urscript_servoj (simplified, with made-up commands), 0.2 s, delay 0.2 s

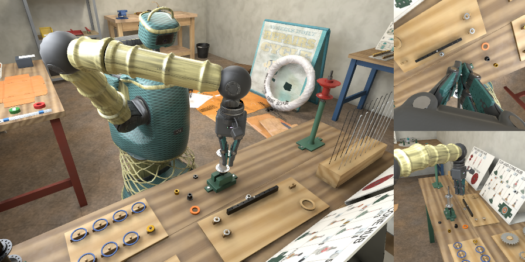R joints 152 32 40 96 -42 -81 91, 710 -204 172, 2 0 -100, -81 -59 -1, 5. Torso joints 274. Base. Camera 1081 -671 622, -63 57 -52, 67 74 0
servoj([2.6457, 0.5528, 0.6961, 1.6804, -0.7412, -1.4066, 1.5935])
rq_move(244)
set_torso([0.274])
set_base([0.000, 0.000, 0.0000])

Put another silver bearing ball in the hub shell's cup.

servoj([2.5772, 0.5588, 0.7929, 1.6536, -0.7894, -1.4452, 1.3182])
rq_move(250)
set_torso([0.276])
